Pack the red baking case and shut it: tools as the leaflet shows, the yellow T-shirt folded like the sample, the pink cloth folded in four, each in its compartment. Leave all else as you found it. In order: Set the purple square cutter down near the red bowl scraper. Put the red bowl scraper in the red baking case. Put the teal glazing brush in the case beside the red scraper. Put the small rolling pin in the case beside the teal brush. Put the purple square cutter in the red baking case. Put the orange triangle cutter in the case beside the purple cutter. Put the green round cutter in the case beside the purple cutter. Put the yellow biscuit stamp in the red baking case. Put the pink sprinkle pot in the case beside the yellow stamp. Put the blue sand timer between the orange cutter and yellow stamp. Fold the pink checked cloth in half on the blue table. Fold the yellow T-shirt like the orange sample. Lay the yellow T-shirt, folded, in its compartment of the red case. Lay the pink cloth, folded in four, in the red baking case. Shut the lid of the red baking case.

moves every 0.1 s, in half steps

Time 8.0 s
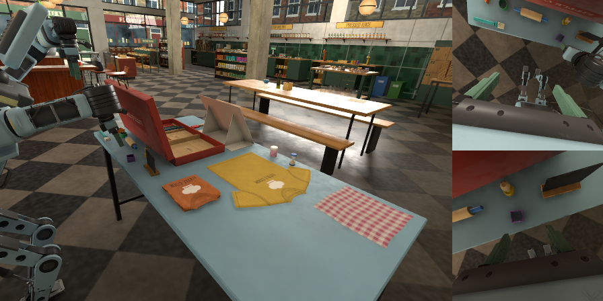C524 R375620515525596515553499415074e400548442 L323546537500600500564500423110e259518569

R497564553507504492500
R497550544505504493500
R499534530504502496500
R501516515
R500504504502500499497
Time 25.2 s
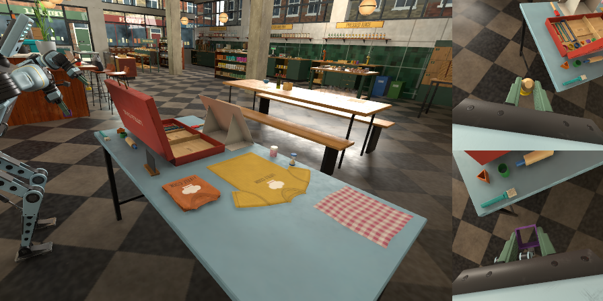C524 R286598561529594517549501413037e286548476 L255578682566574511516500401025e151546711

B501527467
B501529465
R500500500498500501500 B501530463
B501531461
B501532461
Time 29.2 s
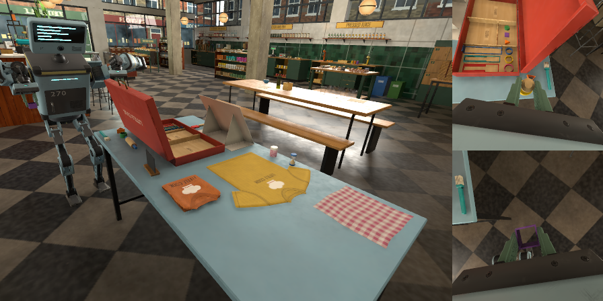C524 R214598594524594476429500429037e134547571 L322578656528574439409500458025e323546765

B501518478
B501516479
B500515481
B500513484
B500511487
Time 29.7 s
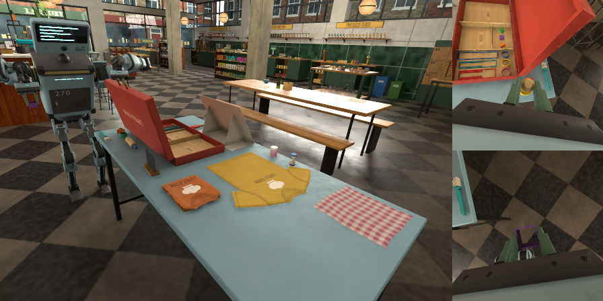C524 R212598598522594475424500435037e130547581 L325578653524574437407500464025e333546760

B500509489
B500508491
B500506493
B500503496
B500501498
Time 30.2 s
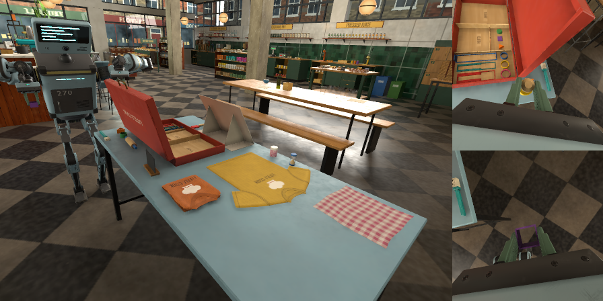C524 R212598600521594474423500437037e129547586 L326578651522574437406500467025e337546758

B500502499
B500504500
B501506500
B502509500
B502513500
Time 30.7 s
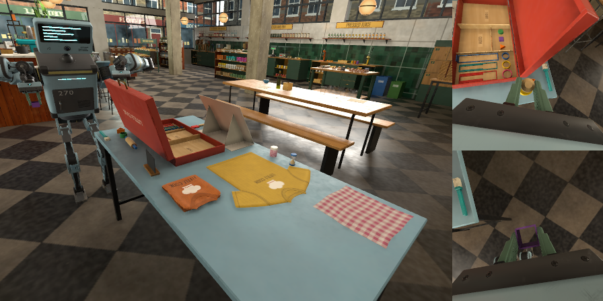C524 R214598601521594474423500437037e131547587 L328578652522574437406500467025e340546760

B502516500
B502518500
B503521500
B503523500
B503525500
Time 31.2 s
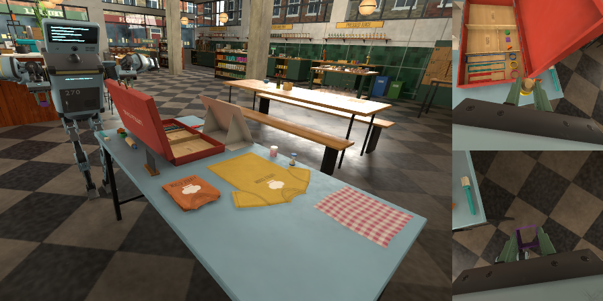C524 R224598607521594474423500437037e140547593 L338578658522574437406500467025e349546765

B504528500
B504530500
B504531500
B504533500
B505535500
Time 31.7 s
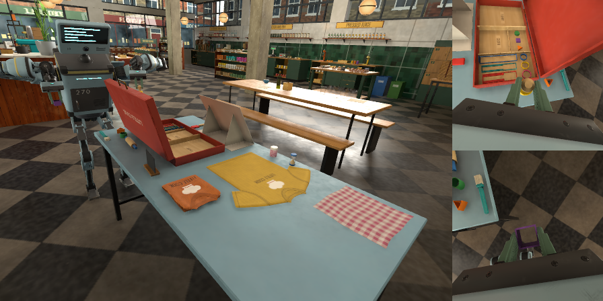C524 R239598616521594474423500437037e154547602 L352578668522574437406500467025e363546774

B505536500
B505537500
B505538500
B505538500
B505539500
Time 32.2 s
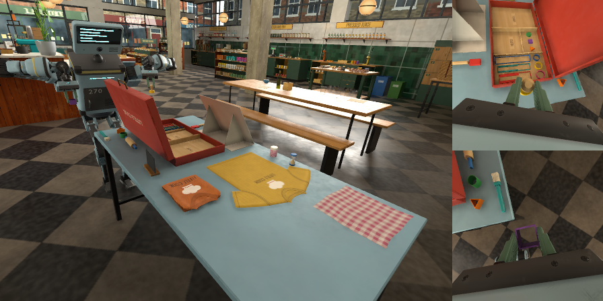C524 R257598627521594474423500437037e172547613 L370578679522574437406500467025e381546785

B505539500
B505539500
B505539500
B505539499
B505538499
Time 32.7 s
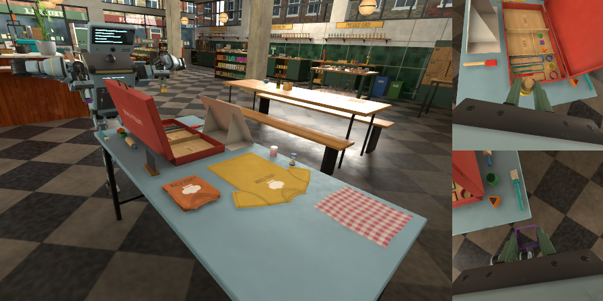C524 R275598639521594474423500437037e190547624 L389578690522574437406500467025e399546796

B505536500
B505535501
B505534500
B505532500
B504531500
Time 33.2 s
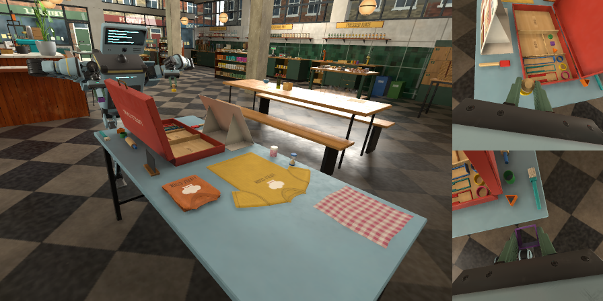C524 R292598649521594474423500437037e207547634 L405579700522574437406500467025e416546806

B503529500
B503527500
B503524500
B503522500
B503519500
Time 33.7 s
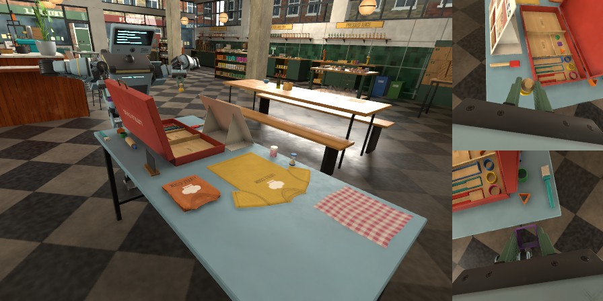C524 R303598656521594474423500437037e219547642 L417578707522574437406500467025e428546814

B503517500
B502514500
B501511500
B501508500
B501505500
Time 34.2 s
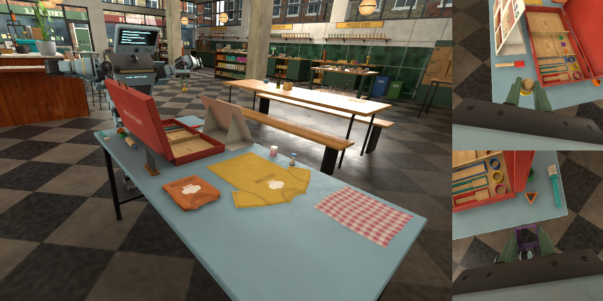C524 R309598659521594474423500437037e225547646 L422578711522574437406500467025e434546818

B501503500
B501503500
B503507500
B506512500
B509518499
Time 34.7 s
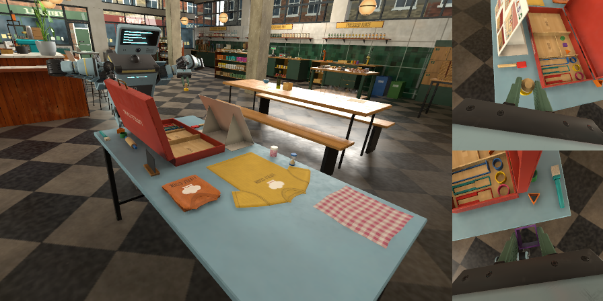C524 R313598660522594474423500437037e229547647 L426578712522574437406500467025e438546819

B511523499
B513527500
B515530500
B517533500
B517535500
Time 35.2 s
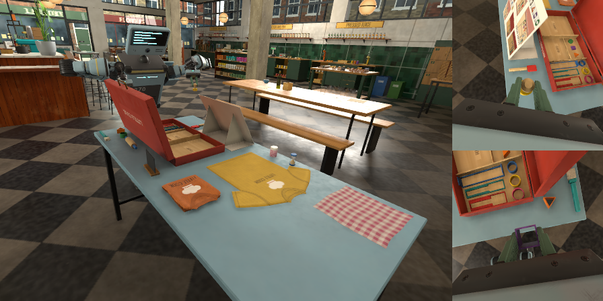C524 R330598664521594474422500437037e245547651 L444578715522574437406500467025e455546822

B517536500
B517535500
B517534500
B516532499
B515529499
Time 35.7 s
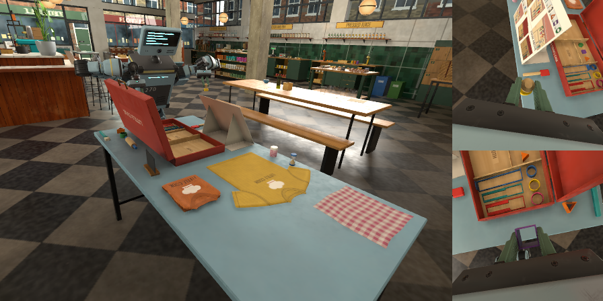C524 R351598669521594474422500437037e266547655 L465579720522574437406500467025e475546827

B513525500
B510521500
B508517500
B506512500
hold
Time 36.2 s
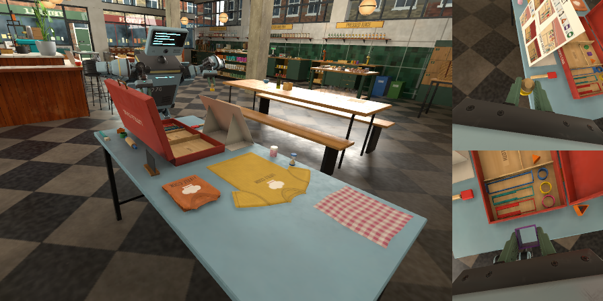C524 R361598671521594474422500437037e278547658 L475579722522574437406500467025e487546830

B500501500
hold
B501502500
B502503500
B502504500
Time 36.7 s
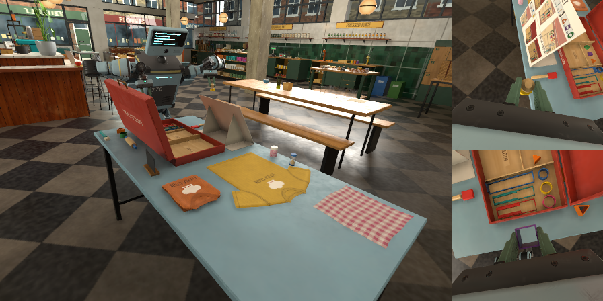C524 R362598672521594474422500437037e278547658 L476579722522574437406500467025e488546830

B502504500
B502505500
B503506500
B503507500
B504507500
